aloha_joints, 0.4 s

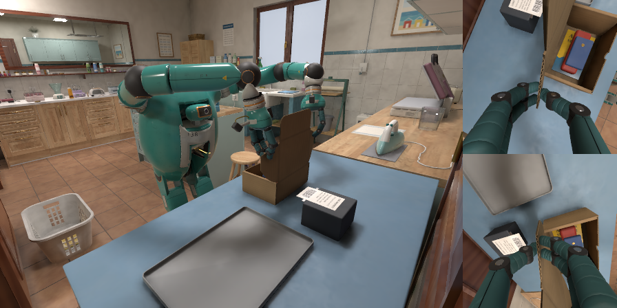R joints 105 43 -82 66 105 -76 -121, 607 -82 191, 17 20 -96, -96 26 -12, 0, tips 0 -8 145, 12 6 146, -12 7 146. L joints 100 65 -81 81 -72 69 -122, 589 213 190, 23 -27 -93, -91 -39 -12, 0, tips 0 7 145, 12 -6 146, -12 -8 147. Torso joints 480. Base. Camera 1014 -604 447, -69 63 -36, 68 73 -2
[1.738, 1.134, -1.416, 1.412, -1.263, 1.208, -2.131, 0.00, 0.000, 0.007, 0.145, 0.012, -0.006, 0.146, -0.012, -0.008, 0.147, 1.839, 0.751, -1.425, 1.153, 1.829, -1.321, -2.113, 0.00, 0.000, -0.008, 0.145, 0.012, 0.006, 0.146, -0.012, 0.007, 0.146, 0.480, 0.000, 0.000, 0.000]

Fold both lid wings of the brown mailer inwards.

[1.805, 1.165, -1.500, 1.573, -1.384, 1.147, -1.672, 0.00, 0.000, -0.021, 0.127, 0.012, 0.015, 0.134, -0.012, 0.016, 0.134, 1.870, 0.772, -1.469, 1.277, 1.764, -1.287, -1.701, 0.00, 0.000, 0.021, 0.126, 0.012, -0.017, 0.134, -0.012, -0.014, 0.134, 0.481, 0.000, 0.000, 0.000]
